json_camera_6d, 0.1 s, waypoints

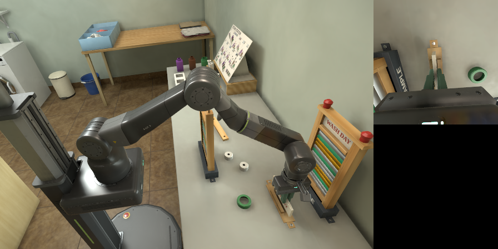R 368 278 809, 9 78 62, -99 14 -3, 7. Base. Camera 814, -9 -78 -62
{"arm": {"position": [0.368, 0.278, 0.809], "rotation": [0.109, 0.612, -0.783, -0.990, 0.139, -0.029], "gripper": 0.007}, "base": [0.000, 0.000, 0.000]}

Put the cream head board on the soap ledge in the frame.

{"arm": {"position": [0.355, 0.235, 0.783], "rotation": [0.109, 0.614, -0.781, -0.990, 0.137, -0.031], "gripper": 0.000}, "base": [0.000, -0.001, 0.000]}
